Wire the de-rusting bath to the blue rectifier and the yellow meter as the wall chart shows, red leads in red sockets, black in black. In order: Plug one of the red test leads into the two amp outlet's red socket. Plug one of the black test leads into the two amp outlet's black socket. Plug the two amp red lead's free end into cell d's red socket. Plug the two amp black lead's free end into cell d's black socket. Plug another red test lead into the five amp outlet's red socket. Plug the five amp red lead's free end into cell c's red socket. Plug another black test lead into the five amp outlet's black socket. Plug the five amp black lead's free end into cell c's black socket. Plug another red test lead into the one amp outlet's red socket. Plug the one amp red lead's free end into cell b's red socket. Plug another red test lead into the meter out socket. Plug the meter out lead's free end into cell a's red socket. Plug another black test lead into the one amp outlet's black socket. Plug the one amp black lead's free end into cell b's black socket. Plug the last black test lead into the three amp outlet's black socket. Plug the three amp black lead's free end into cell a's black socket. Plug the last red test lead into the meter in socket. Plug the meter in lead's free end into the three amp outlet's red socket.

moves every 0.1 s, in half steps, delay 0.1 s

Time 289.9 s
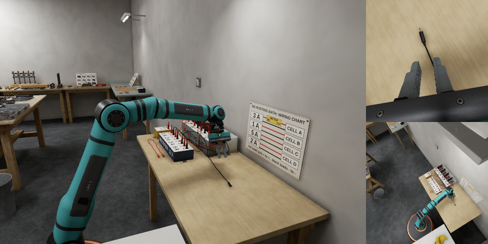C516 R554630511513588454401510491021

R526560447502490514500
R510546465501496506500
R502526484
R499510494
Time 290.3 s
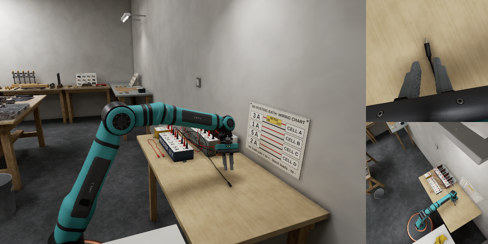C516 R559641501507589455401500485021

hold
hold
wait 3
R496498502
hold
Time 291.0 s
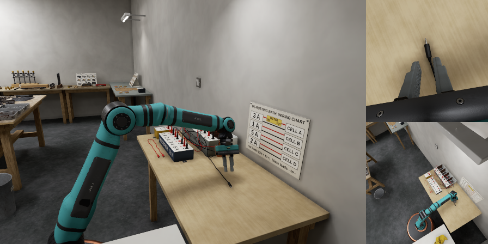C516 R559642501507589455401500485021

hold
hold
R501520488
R503542477
R503556470
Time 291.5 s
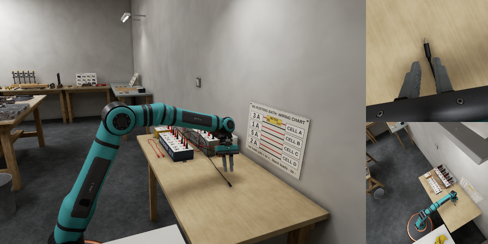C516 R559642501507589455401500485021

R500554470503500500500
R500546474
R502538478
R500522487
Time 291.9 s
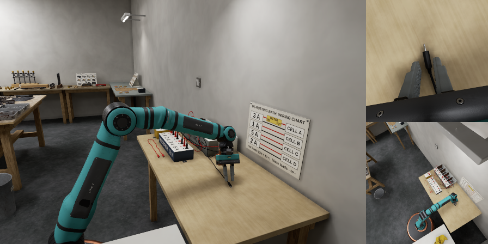C516 R560653495507590456401500485021

R499508494
hold
hold
R497498500500500500479
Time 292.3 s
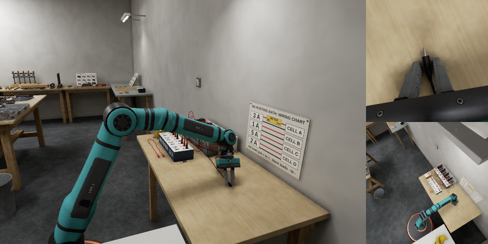C516 R560656494507590456401500485021

hold
hold
hold
hold
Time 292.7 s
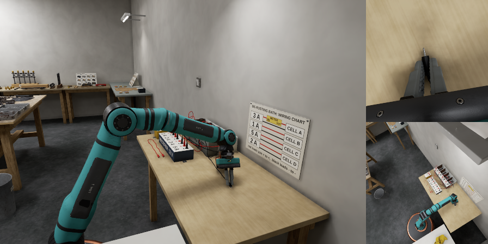C516 R560656494507590456401500485010

hold
R499470502
R497440508500502497500
R492404524500504490500
R484386543501508483500
R478380571502514471500
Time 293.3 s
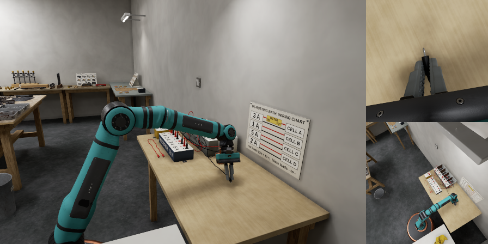C516 R560647495508590456401502486010

R472384592504518462500
R468390607507520458500
R466392613512520456500
R465396614516520457500
